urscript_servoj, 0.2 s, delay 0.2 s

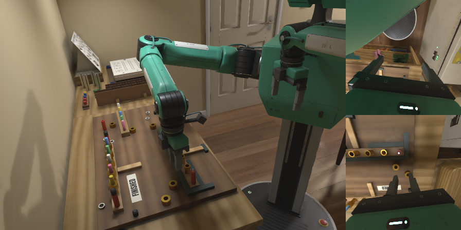R joints 112 48 -114 104 -78 79 -100, 581 -265 164, 1 0 -100, 48 88 1, 30. L joints 113 7 -76 128 119 -88 82, 246 -37 294, -1 0 -100, 67 74 -1, 110. Torso joints 622. Base. Camera 1042 103 678, -68 -54 -50, -58 81 -8
servoj([1.9477, 0.8454, -1.9886, 1.8113, -1.3639, 1.3813, -1.7426]) # right
rq_move(186) # right
servoj([1.9755, 0.1295, -1.3215, 2.2427, 2.0719, -1.5380, 1.4255]) # left
rq_move(0) # left
set_torso([0.622])
set_base([0.000, 0.000, 0.0000])

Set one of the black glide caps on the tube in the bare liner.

servoj([1.7996, 0.7445, -1.9714, 1.4232, -1.3718, 1.3531, -2.0713]) # right
rq_move(179) # right
servoj([1.9756, 0.1296, -1.3213, 2.2441, 2.0718, -1.5371, 1.4267]) # left
set_base([0.000, 0.000, 0.0003])
